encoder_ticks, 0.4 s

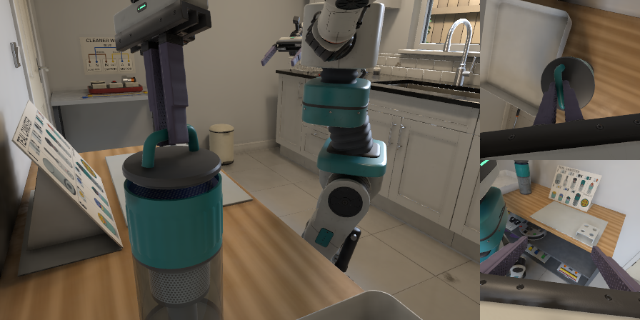R joints -14 58 44 124 -52 91 -43, 314 -261 336, 19 85 -48, 97 -24 -4, 128. L joints 43 114 -46 70 -94 97 36, 157 788 315, -22 26 -94, 93 -24 -29, 13. Torso joints 388. Camera -69 1129 429, 34 -87 -34, -93 -37 1
1886,2705,2553,3454,1451,3083,1559,128,2542,3341,1527,2846,976,3153,2458,13,388

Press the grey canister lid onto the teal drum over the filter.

1888,2709,2550,3460,1450,3077,1564,128,2560,3334,1452,2860,984,3095,2470,0,388
